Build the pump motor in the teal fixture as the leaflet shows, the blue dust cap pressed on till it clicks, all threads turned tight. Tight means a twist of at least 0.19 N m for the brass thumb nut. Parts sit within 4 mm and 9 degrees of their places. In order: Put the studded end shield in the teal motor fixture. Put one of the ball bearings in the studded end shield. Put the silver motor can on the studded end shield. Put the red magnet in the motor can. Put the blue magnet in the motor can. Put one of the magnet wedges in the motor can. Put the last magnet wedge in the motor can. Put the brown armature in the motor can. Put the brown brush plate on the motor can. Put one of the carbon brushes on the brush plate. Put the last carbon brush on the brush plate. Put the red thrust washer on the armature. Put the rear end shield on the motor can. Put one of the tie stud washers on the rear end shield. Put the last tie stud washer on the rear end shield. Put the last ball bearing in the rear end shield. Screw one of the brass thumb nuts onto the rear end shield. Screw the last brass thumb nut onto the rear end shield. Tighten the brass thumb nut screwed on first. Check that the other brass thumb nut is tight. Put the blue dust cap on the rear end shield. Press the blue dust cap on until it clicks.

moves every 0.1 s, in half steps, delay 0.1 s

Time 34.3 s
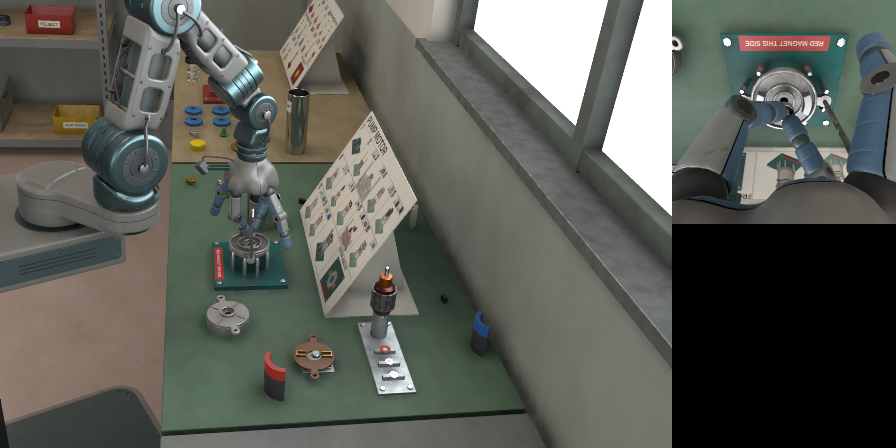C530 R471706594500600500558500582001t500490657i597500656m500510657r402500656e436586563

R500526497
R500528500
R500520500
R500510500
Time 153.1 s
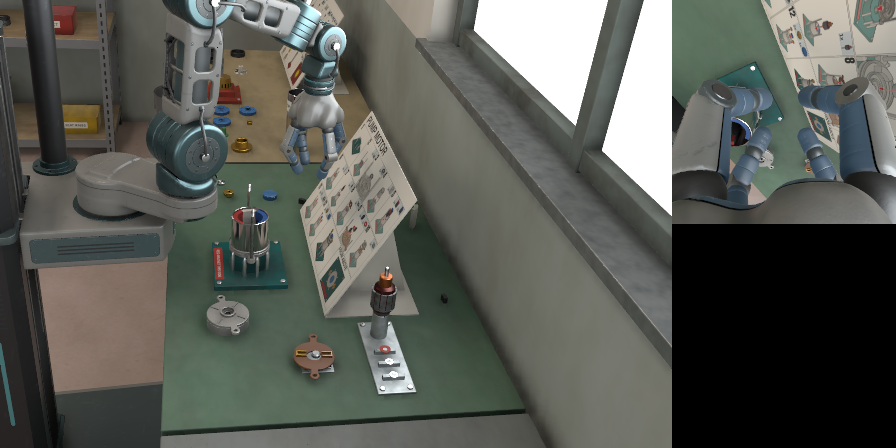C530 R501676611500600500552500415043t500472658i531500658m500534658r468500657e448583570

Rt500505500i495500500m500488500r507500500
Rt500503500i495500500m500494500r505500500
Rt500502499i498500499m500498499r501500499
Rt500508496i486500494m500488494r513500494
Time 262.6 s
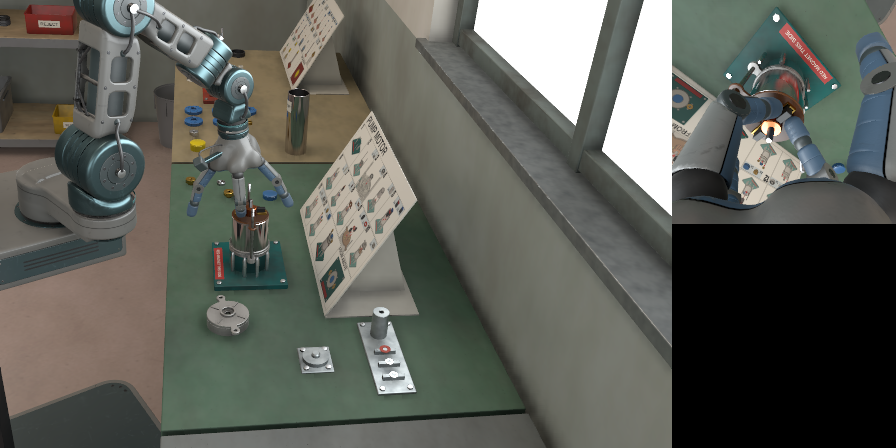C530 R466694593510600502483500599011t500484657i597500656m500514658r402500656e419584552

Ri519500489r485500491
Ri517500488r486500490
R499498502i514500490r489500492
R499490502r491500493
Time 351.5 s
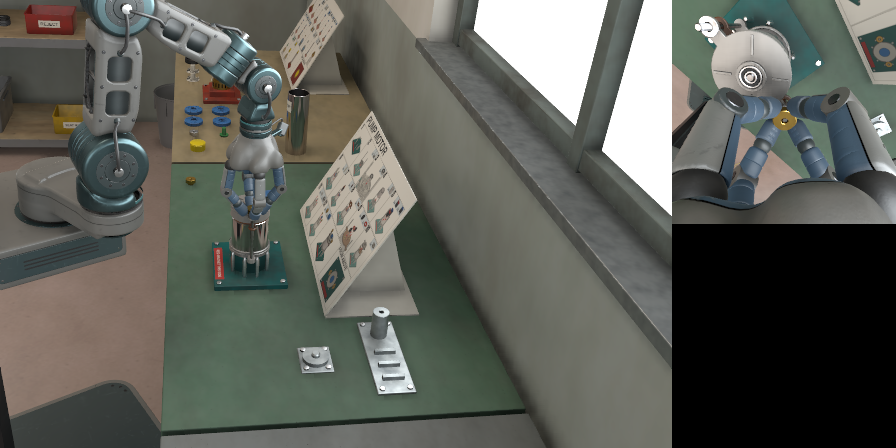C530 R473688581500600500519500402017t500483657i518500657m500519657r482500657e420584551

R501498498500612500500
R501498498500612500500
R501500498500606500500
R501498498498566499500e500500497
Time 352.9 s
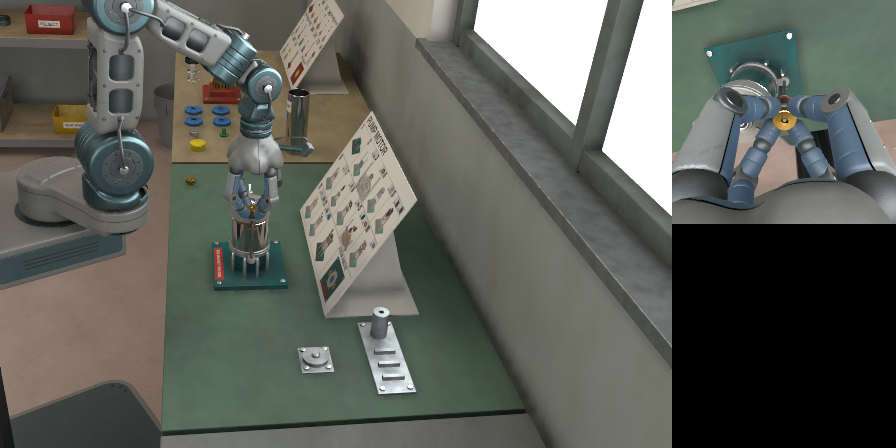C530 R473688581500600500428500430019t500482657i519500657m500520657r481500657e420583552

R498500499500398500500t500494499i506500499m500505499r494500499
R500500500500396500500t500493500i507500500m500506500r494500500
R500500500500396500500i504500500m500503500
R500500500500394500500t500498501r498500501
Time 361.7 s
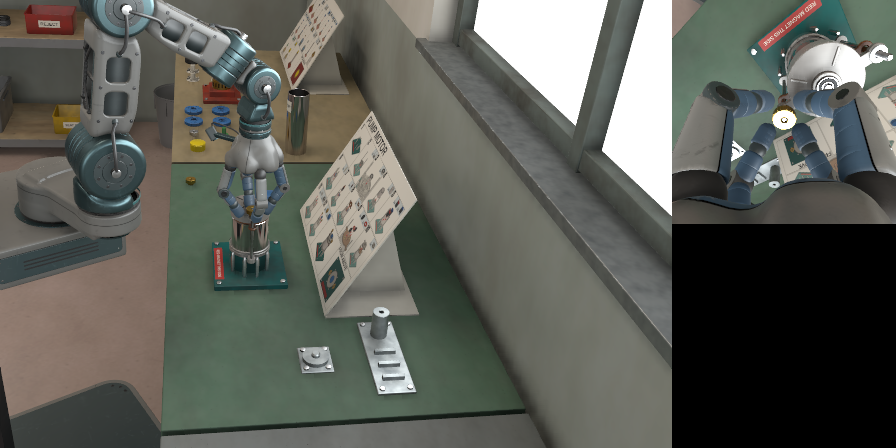C530 R473688581501600500591499542034t500474658i526500658m500526657r474500657e420584550

R500500500499388502500
R502500501500388500500
R500500500500388500500
R500500500500388500500e501504493
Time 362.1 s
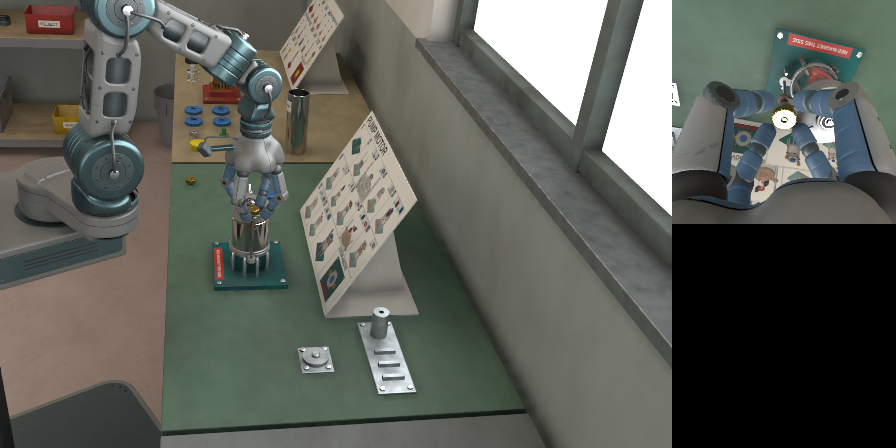C530 R473688581500600500530500595034t500474658i526500658m500526657r474500657e421584550

R500500500500388500500
R498500499500388500500
R500500503500388500500
R502500501500388500500
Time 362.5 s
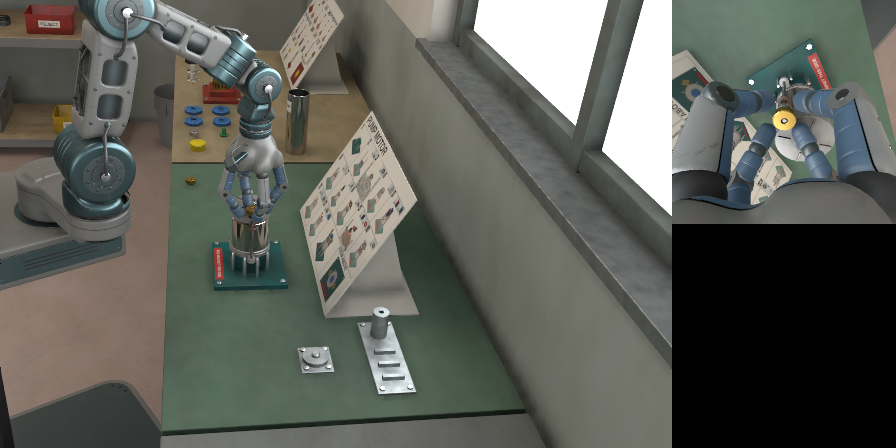C530 R473688581500600500450500587034t500474658i526500658m500526657r474500657e421584549

R500500500500388500500
R500500500500388500500
R500500500500388500500
R500500500500394500500
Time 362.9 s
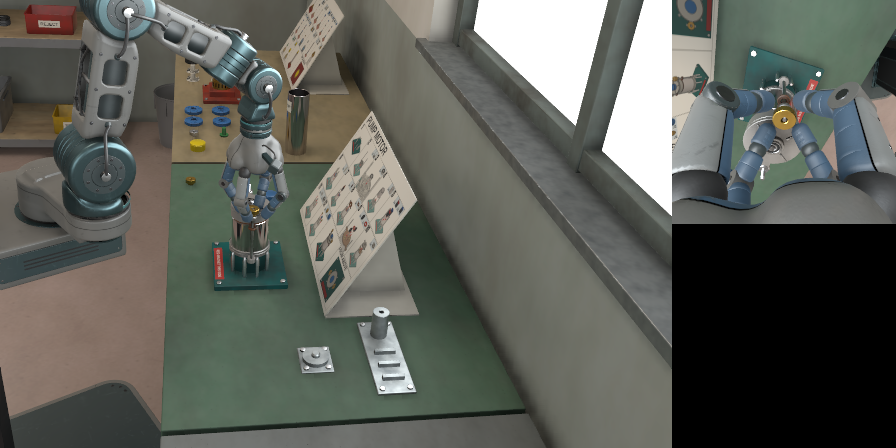C530 R473688581500600500402500522034t500474658i526500658m500526657r474500657e421585549

R500500500500434500500
R500500500500476500500
hold
hold
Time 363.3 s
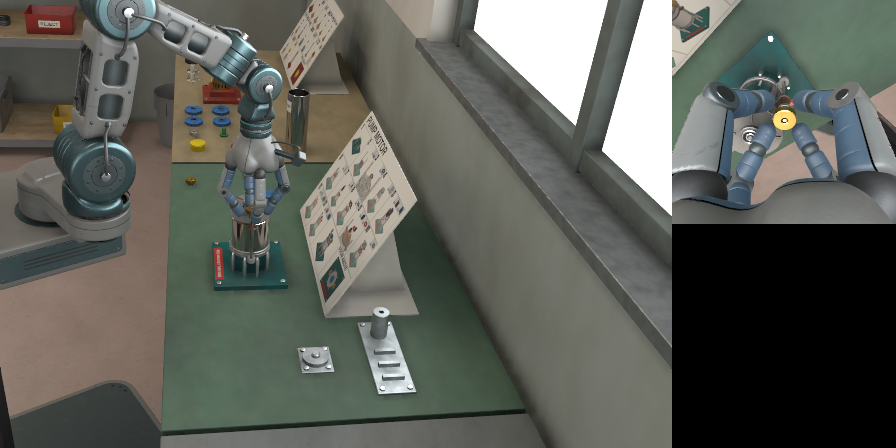C530 R473688581500600500404500472034t500474658i526500658m500526657r474500657e421585549

Rt500505500i494500500m500496501r504500501
R500500500500502500500
R500498500500504500500t500505500i494500500m500496500r505500500
R500498500500512500500t500505500i494500500m500494500r506500500
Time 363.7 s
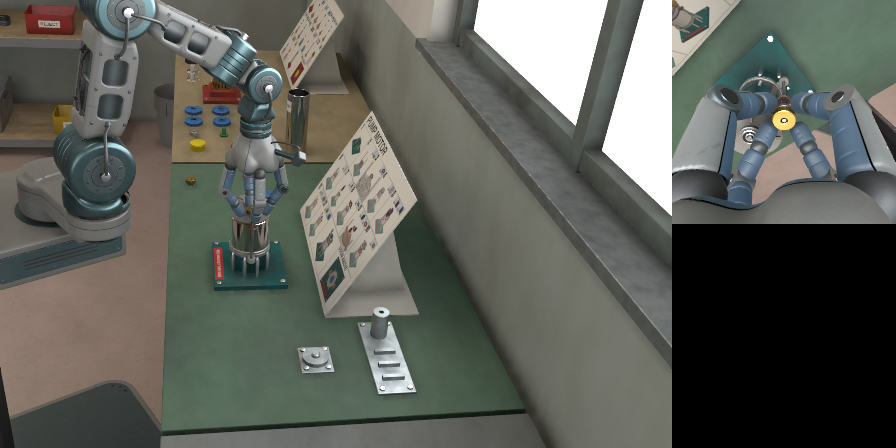C530 R473688581500600500404500473026t500478658i522500658m500523658r477500658e421585549

R500500500501546498500t500505500i494500500m500494500r506500500
R500502500500582500500t500505500i496500500r506500500
R500500500500600500500t500504498i493500496m500494497r506500497
R500502500500604500500t500511494i481500490m500483490r518500490
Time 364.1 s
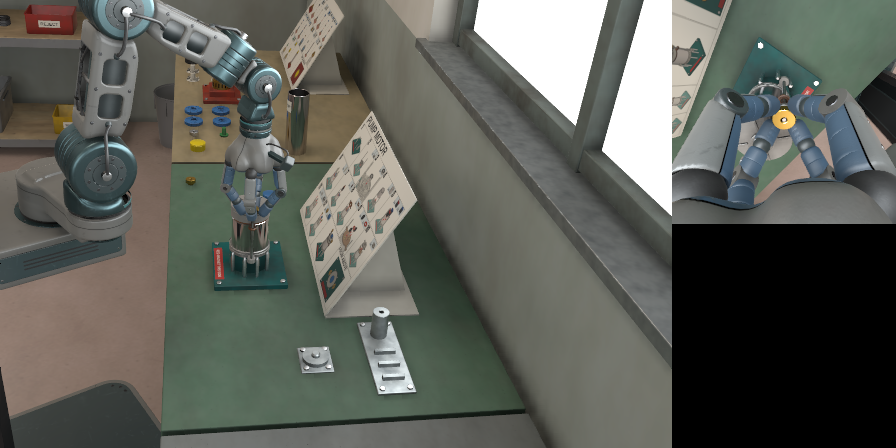C530 R473688581500600500401500514020t500481658i519500659m500520659r480500659e421584549

R500502500500606500500t500517489i471500481m500472482r527500482e501504496
R500500500500606500500t500519489i470500480m500471481r529500481
R500500500500604500500
R502500501500604500500i471500481
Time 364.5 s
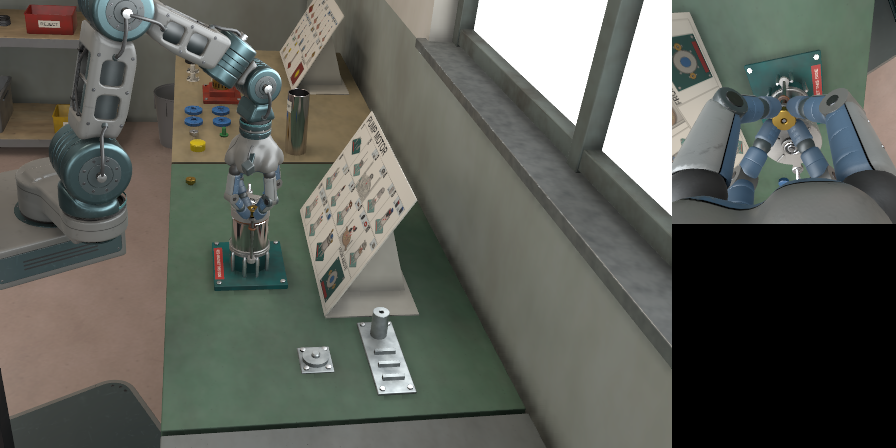C530 R473688581500600500439500579017t500483657i517500657m500519657r482500657e421585549

R502498501500606500500
R502498501500606500500t500517490
R502500501500604500500
R502498501500604500500
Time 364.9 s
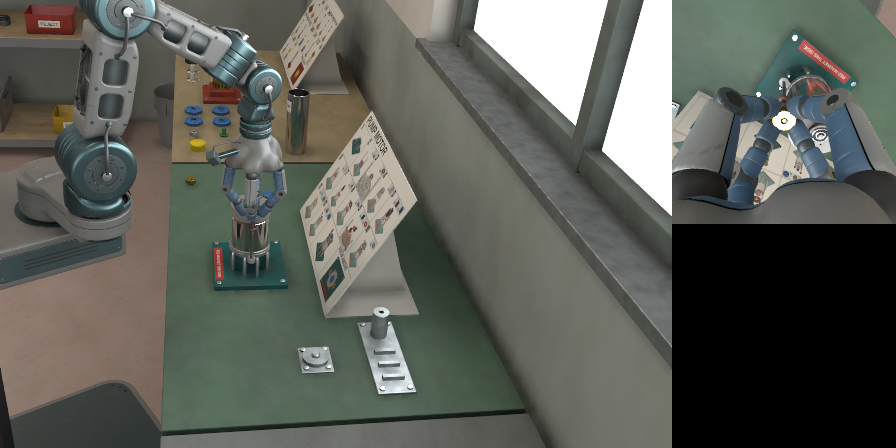C530 R473688581500600500512500599017t500483657i518500657m500518657r482500657e421584549

R502498501500604500500
R502500501498604499500
R502498501498606499500
R503498500500606500500
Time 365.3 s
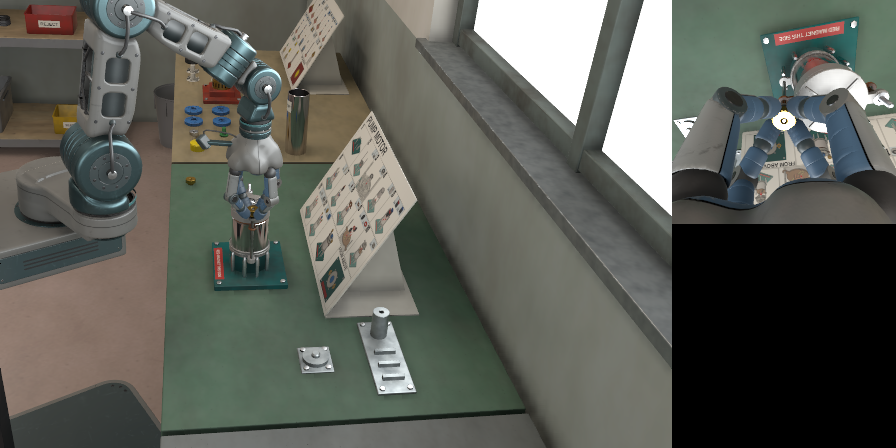C530 R473688581500600500577500563017t500483656i518500657m500518657r482500657e421584550

R503500500500604500500
R501500498500604500500e501502496
R501498498500606500500
R501498498501606498500
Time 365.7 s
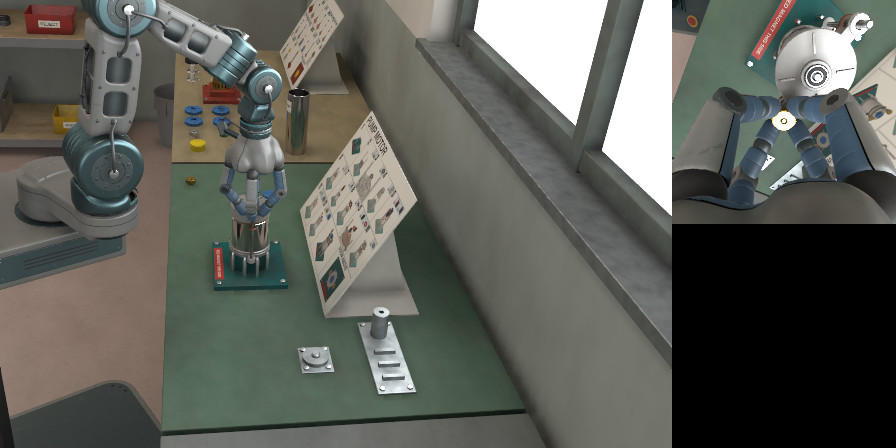C530 R473688581500600500600500491017t500482656i518500657m500518657r482500657e421584550

R501500498500604500500
R501498498500604500500
R501500498500606500500
R501500498500606500500
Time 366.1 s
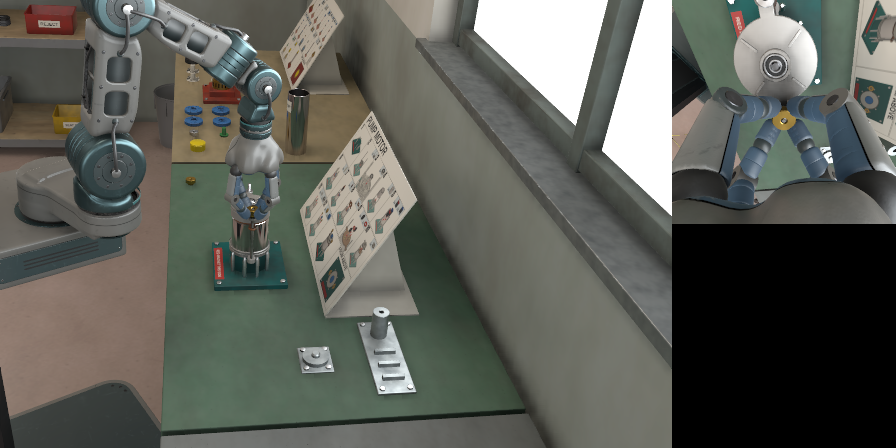C530 R473688581500600500565500424017t500482656i517500657m500518657r482500657e421584551

R500498500500604500500
R500500500500604500500
R500500500500604500500e501500498
R500500500499606502500
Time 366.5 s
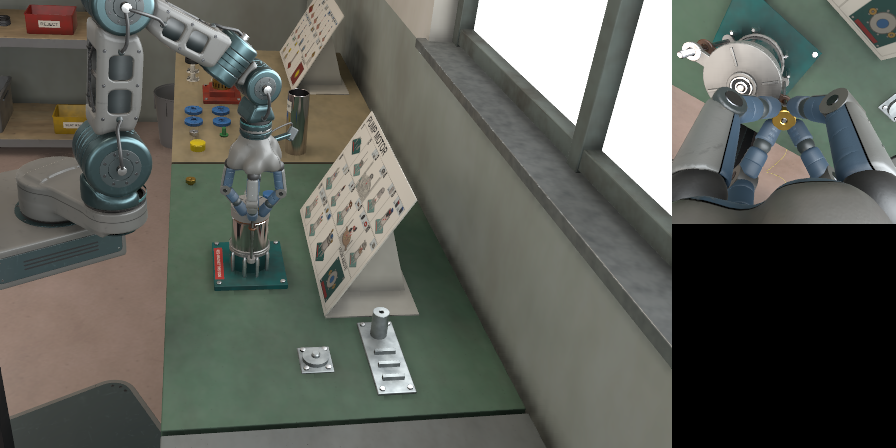C530 R473688581500600500494500400017t500483656i517500657m500518657r482500657e420583552

R500500500500606500500
R500500500500598500500
R500498500500560500500
R500500500500522500500
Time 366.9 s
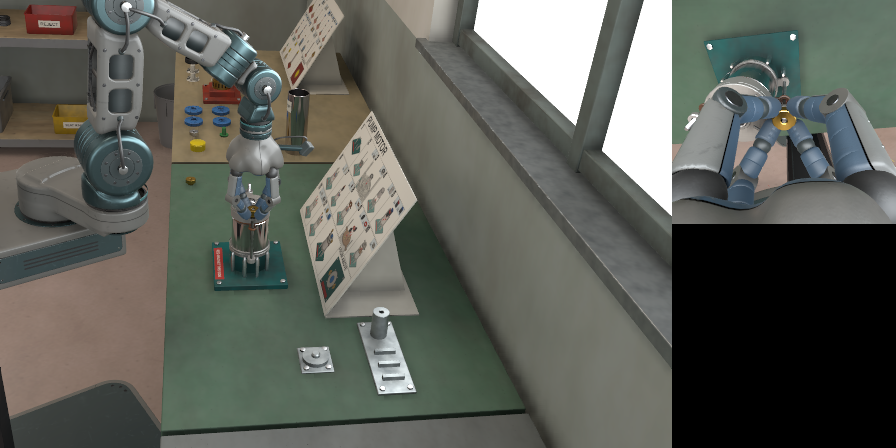C530 R473688581500600501430500429017t500483656i517500657m500518657r482500657e420583552

hold
hold
R500500500500498500500t500513494i477500487m500478488r522500488
R500498500500490500500t500504498i492500496m500492496r508500496
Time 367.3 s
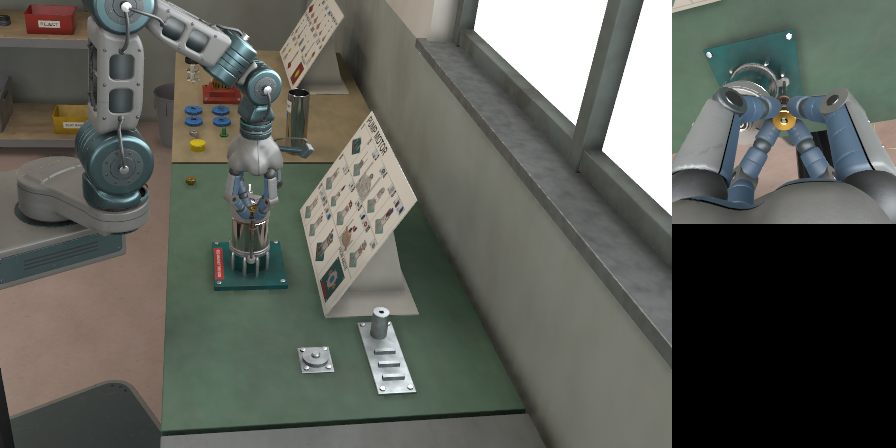C530 R473688581500600500427500432017t500483656i517500657m500518657r482500657e420583552

R500498500500452500500t500499500i501500500m500501500r499500500
R500500500500412500500t500497500i503500500m500503500r497500500
R500500500500394500500t500495500i505500500m500505500r495500500
R500500500500392500500t500493500i507500499m500506499r494500499
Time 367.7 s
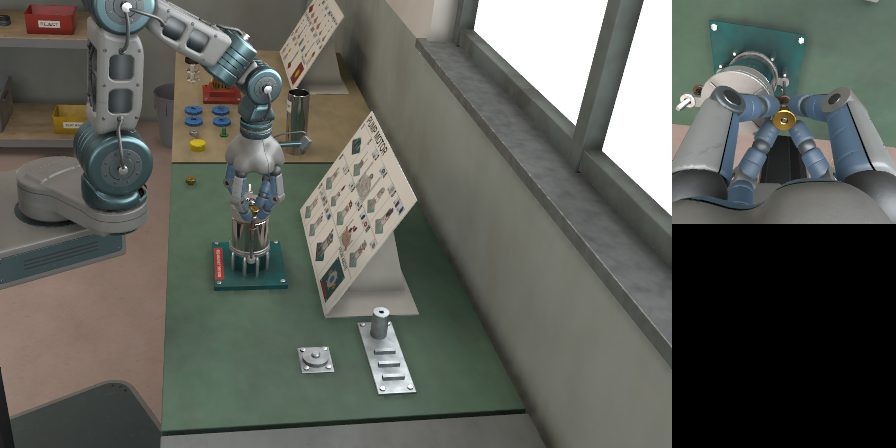C530 R473688581500600500462500407022t500480657i520500658m500521657r479500658e420583552

R500500500500392500500m500505500r495500500
R500500500500390500500t500497501m500502500r497500500
R500500500500390500500i501500500
R500500500500392500500
